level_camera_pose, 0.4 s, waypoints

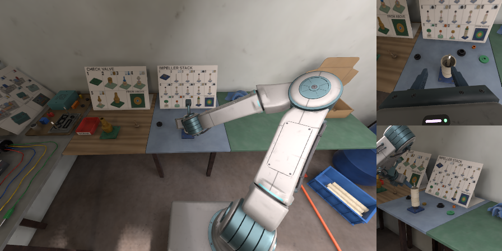R -21 551 538, -19 66 73, 97 1 25, 58. Camera 1526, 0 74 67, 100 0 0
R495638385481566573597501525058

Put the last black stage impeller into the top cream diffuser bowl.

R464654401489567574599501514040
